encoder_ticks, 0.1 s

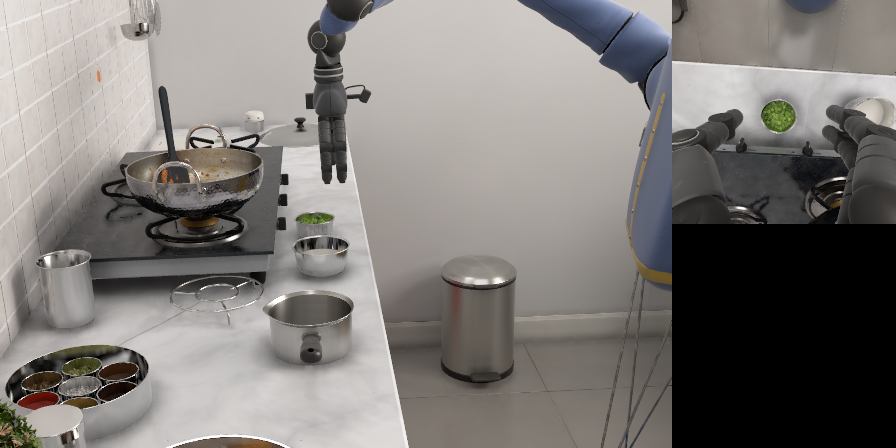R joints 126 11 -118 91 -70 35 63, 784 41 160, -1 -1 -100, -25 97 -1, 109, tips 0 -67 177, 15 65 178, -15 65 178. Torso joints 529. Base. Camera 362 1850 658, 21 -92 -32, -98 -21 -4
3479,2170,709,3082,1249,2447,2766,109,0,-67,177,15,65,178,-15,65,178,529,0,0,2048

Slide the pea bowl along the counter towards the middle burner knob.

3451,2149,680,3031,1267,2437,2737,109,0,-67,177,15,65,178,-15,66,178,529,0,0,2048
